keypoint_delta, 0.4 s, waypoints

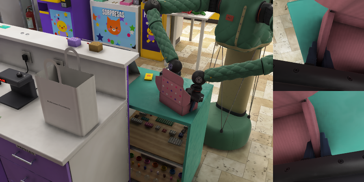R 205 976 1514, -19 97 -15, -61 0 79, 9. L 327 971 1355, -20 97 -15, -61 0 79, 9. Base. Camera 996, 0 53 85, 100 0 0

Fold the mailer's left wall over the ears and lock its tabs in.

R499501501499499500505500493 L499512501504500495499499503 B500500500
